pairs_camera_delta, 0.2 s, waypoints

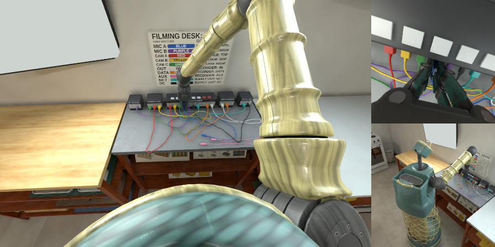R -9 -110 966, 0 67 74, 100 -4 3, 11. Base. Head -24 49. Camera 703, 0 -66 -75

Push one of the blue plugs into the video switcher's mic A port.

position x=+0 y=-8 z=+6 rotation rx=-0.7 ry=-0.1 rz=+0.0 grip=-11 | base forward=+0 left=+0 turn_left=+0.0
